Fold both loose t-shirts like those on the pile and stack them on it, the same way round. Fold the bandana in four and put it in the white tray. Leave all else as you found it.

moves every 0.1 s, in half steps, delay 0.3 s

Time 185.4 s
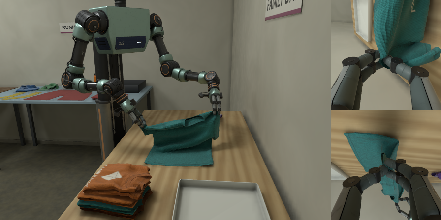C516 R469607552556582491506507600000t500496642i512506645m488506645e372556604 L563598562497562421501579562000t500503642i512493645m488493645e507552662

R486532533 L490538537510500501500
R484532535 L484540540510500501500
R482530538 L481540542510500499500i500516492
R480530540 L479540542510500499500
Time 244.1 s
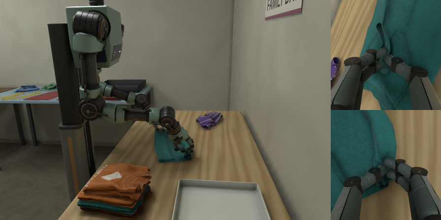C516 R523634533539585536592464486000t500495643i512505645m488506645e422570511 L500632600565567464424557469000t500505644i512494646m488494646e390560621

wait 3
R496500500 L494498499
R494500499 L490498497
R492500499 L486500497
R492500499 L486500497
R490500501 L486498499
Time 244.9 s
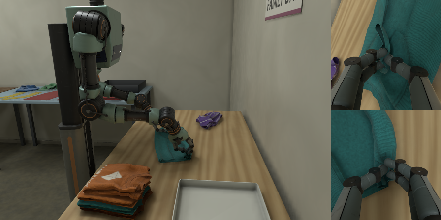C516 R523634533539585536592464486000t500495643i512505645m488506645e422570511 L499632600565567464424557469000t500505644i512494646m488494646e389560621

R492500501500500502500 L488498497500500502500
R496498500499498508500t500513493i500489495m500488495 L492496497503504512500t500496498i500504498m500504498
R502496500498494516500t500501499i500500499m500499499 L498496498506510523500t500503501i500498500m500498500
R504494498498492520500t500491502i500508501m500507501 L502494500507512529500t500508502i500493501m500493501
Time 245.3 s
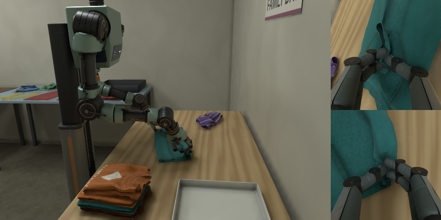C516 R521634533539585536592464486000t500495643i512505645m488506645e421570511 L496632599565567464424557469000t500505644i512494646m488494646e387559620

R506494499498492520500 L502494502509512529500t500508502m500494501
R504496500498492520500t500486503i500512502m500512501 L500496502509512529500t500511502i500491501m500491501
R504496500498492522500t500493501i500506501m500506500 L498496500507514531500t500505500i500495500m500496500
R504496500496492522500t500493500i500507500m500507500 L498496500507512529500t500506500i500494500m500494500
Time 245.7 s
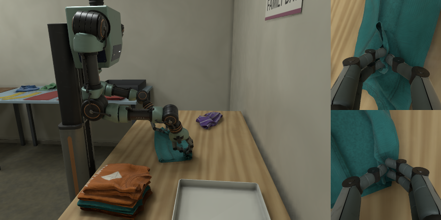C516 R521633532528589536596474490000t500491644i512508645m488508646e425570511 L496632599551578463414545476002t500509645i512491646m488491646e390560620

R504496498496492520500t500497500i500503500 L498496502507512529500i500497500m500497500
R504496498498492520500t500495500i500506500m500506500 L498498500507512529500t500505500i500494500m500494500
R504496498498492520500 L500498500507514529500i500496500m500496500
R504498498498492520500t500494500i500506500m500506500 L500498500507512529500t500505500i500494500m500494500
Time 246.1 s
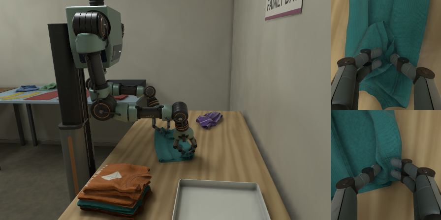C516 R522633533512593535599489496019t500481645i512517646m488517646e435570511 L495632599530588464405527486016t500517645i512484646m488484647e398564620

R502498500498492520500t500496500m500504500 L500498502507512531500i500496500m500496500
R502498498498492520500t500494500i500506500m500506500 L498500502509512531500t500506500i500495500m500495500
R502498500496492520500 L498500502507512527500t500504500i500496500m500496500
R492498499 L492500499504508517500
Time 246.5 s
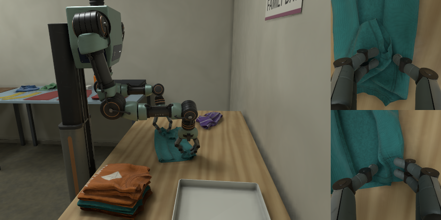C516 R523633532496594534600503502030t500476646i512523647m488523646e444569510 L495632600508594466400507495027t500522646i512479647m488479647e410568618

R480498502500498504500 L486498499
R470498501 L478498498
R468496501500500500500 L476498497
R466498500 L478498498
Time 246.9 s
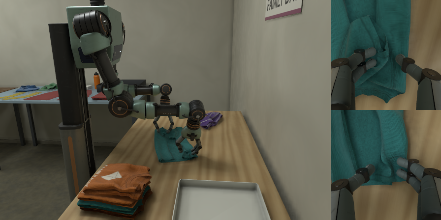C516 R522633532485594532599514506039t500471646i512528647m488528646e452567511 L494632600490595470400491502035t500527646i512474647m488474647e420570616

R468500503 L478498498
R468500503 L478500498
R466500500 L476500497
R464498500 L476498497
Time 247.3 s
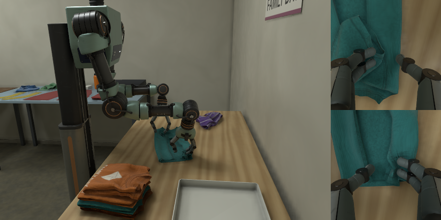C516 R516633532485594532599514506040t500471646i512528647m488528646e446569511 L489632599491595470400491502036t500527646i512474647m488474647e416569615

R466498500 L476498497
R468498503 L476498497
R470498503 L478498498
R472498501 L480500498
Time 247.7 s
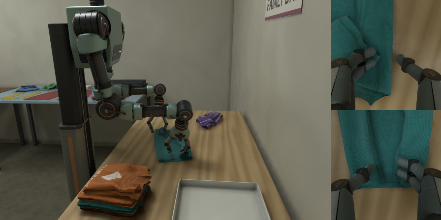C516 R510633532485594532599514506040t500471646i512528647m488528646e439570512 L485632599491595470400491502036t500527646i512474647m488474647e412568614

R474498499t500501500 L484496498t500499500i500501500m500501500
R482488496500502498500t500504499i500497499m500498499 L490486501500500498500
R493476493501502494500t500503500i500497500m500497500 L496476504500498496500
R497470490501502492500t500505499i500496500m500496500 L500470504501498494500t500496499i500503499m500503499
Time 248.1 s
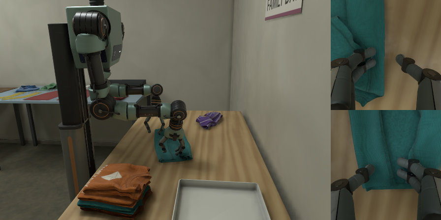C516 R503633533485594532599514506040t500471646i512528647m488528646e433570513 L481632598491595470400491502036t500527646i512474647m488474647e408567613

R497468490501502492500t500502500m500498500 L500470504t500498500i500502500m500502500
R497468490499504492500t500504500i500497500m500498500 L500470504500500496500t500495499i500503499m500504499
R497468492499504492500t500509498i500494498m500494499 L499468506501498494500t500499500i500502500m500502500
R497470492501502492500t500501500i500498500m500499500 L499468506499498494500t500496499i500503499m500503499
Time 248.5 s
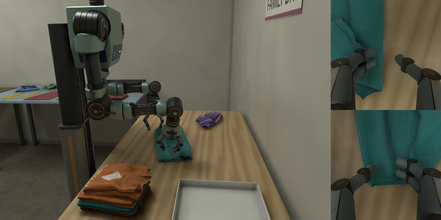C516 R502628531489594532599510505033t500475645i512525646m488525646e429570513 L480627599494595471400494501032t500525645i512476646m488476646e405566613

R497470492501502492500t500506498i500494499m500495499 L499470506499498494500t500500501i500502501m500501501
R497468490501502492500t500498501i500501501m500501501 L500470504t500497499i500502500m500502500
R499470490501502492500t500504500i500498500m500497500 L498470504500498496500t500501501i500500501m500500501
R499482494t500497502i500502501m500500501 L500480502
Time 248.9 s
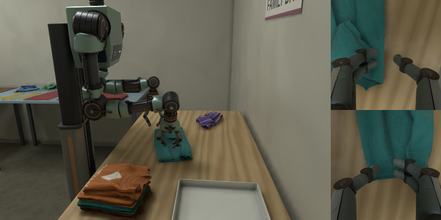C516 R502622529495594532600504502024t500480644i512521646m488522646e425570512 L481621600498595470400497500026t500522645i512478646m488478646e403566614

Rt500497501 L498492500500500498500
hold
hold
R504502517506508503500t500501500i500499500 L521506506500508498500t500499500i500501500m500501500
